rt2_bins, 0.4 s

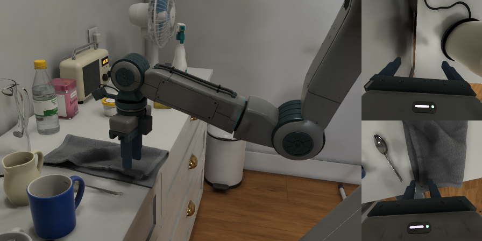R 531 -314 852, 2 -1 -100, -16 -99 0, 34. L 684 464 958, 0 0 -100, 0 -100 0, 110. Camera 274 368 1266, 19 -90 -40, -98 -22 3

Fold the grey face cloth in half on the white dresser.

0 129 126 111 128 130 127 199 128 128 128 128 128 128 0
